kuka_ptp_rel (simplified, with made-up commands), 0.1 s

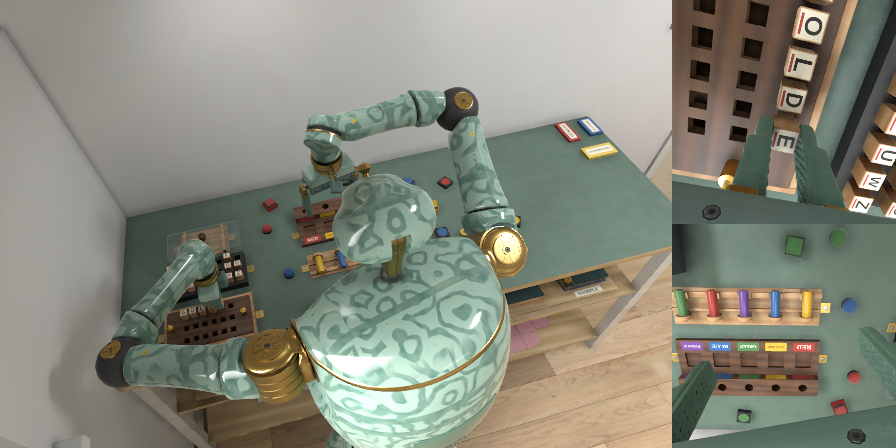R joints 132 19 -96 102 -93 107 -133, 410 -37 320, 0 0 -100, 0 100 0, 110. L joints 84 61 -87 109 109 -99 -25, 461 305 62, 0 1 -100, 97 -24 0, 18. Torso joints 282. Base. Camera -276 251 1140, 58 -25 -77, -46 -88 -6

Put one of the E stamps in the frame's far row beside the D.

L: PTP_REL {A1 -0.71, A2 -0.18, A3 -0.04, A4 -0.31, A5 -0.86, A6 0.70, A7 -0.34}
L: GRIP(12.1)
